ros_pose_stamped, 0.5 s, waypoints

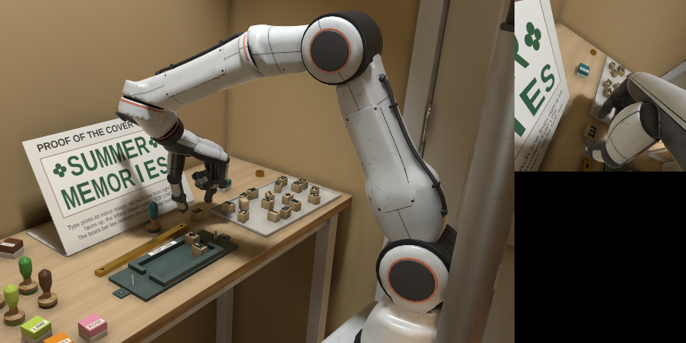R 609 -28 51, -1 -3 -100, -9 -100 3, 29, tips 21 32 177, 22 101 178, 9 62 105, -14 57 94, -30 55 85. Base. Camera -209 731 571, 60 -71 -37, -75 -66 5
pose: {position: {x: 0.6087, y: -0.0284, z: 0.0510}, orientation: {x: 0.999, y: -0.046, z: -0.002, w: 0.017}}
gripper: {position: 0.0285}
thumb: {thumb_x: 0.0213, thumb_y: 0.0318, thumb_z: 0.1766}
index: {index_x: 0.0218, index_y: 0.1012, index_z: 0.1783}
middle: {middle_x: 0.0092, middle_y: 0.0619, middle_z: 0.1052}
ring: {ring_x: -0.0137, ring_y: 0.0570, ring_z: 0.0942}
little: {little_x: -0.0299, little_y: 0.0552, little_z: 0.0845}
base: {forward: 0.0000, left: 0.0000, turn_left: 0.000}

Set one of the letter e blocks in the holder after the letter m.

pose: {position: {x: 0.6073, y: -0.0284, z: 0.0294}, orientation: {x: 0.999, y: -0.050, z: 0.001, w: 0.018}}
gripper: {position: 0.0183}
thumb: {thumb_x: 0.0215, thumb_y: 0.0395, thumb_z: 0.1756}
index: {index_x: 0.0220, index_y: 0.0907, index_z: 0.1774}
middle: {middle_x: 0.0090, middle_y: 0.0626, middle_z: 0.1049}
ring: {ring_x: -0.0138, ring_y: 0.0574, ring_z: 0.0934}
little: {little_x: -0.0299, little_y: 0.0552, little_z: 0.0835}
base: {forward: -0.0001, left: 0.0001, turn_left: 0.000}
